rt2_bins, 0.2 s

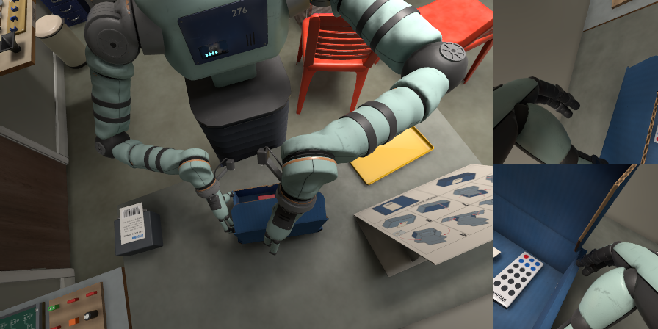R 398 -115 88, 3 29 -96, 99 -14 -1, 81, tips 14 -12 102, 18 91 103, 3 89 105. L 493 -7 281, -8 6 -99, -78 62 10, 63, tips 13 -2 104, 18 -77 105, 3 -77 105. Base. Camera 555 -33 803, -38 -1 -93, 25 96 -11

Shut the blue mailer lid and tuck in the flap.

0 128 128 128 128 128 128 18 128 128 128 128 128 128 128 128 128 128 128 128 128 128 128 55 128 128 128 128 128 128 128 128 128 128 128 128
